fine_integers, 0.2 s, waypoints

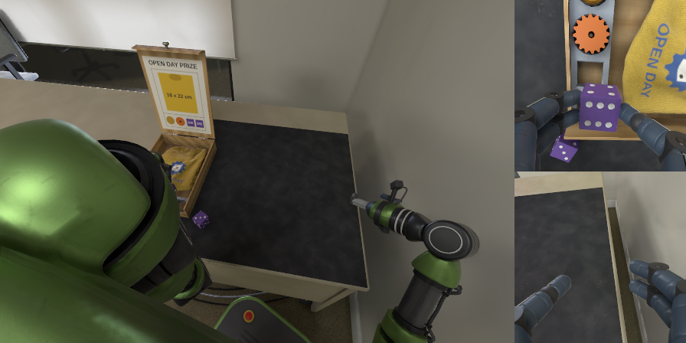R 563 -31 159, 69 33 -65, 43 -90 0, 62, tips 0 -40 145, 12 39 147, -12 39 147. L 251 541 104, 4 1 -100, 92 40 4, 35, tips 0 26 145, 12 -26 146, -12 -27 146. Base. Head 35 52. Camera 94 45 717, 50 36 -78, 58 -81 0
56293,-3131,15890,-26237,-5967,-12186,6189,0,-4021,14538,1152,3893,14682,-1151,3862,14653,25138,54112,10430,17107,26020,523,3506,0,2568,14462,1151,-2642,14614,-1152,-2653,14621,0,0,0,6187,9005

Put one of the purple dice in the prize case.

56294,-3150,15889,-26238,-5965,-12185,6209,0,-4015,14568,1152,3930,14685,-1152,3899,14656,23658,55038,9348,16876,26414,114,2008,0,1481,14161,1152,-1657,14394,-1152,-1649,14375,-1,0,-4,6159,9011
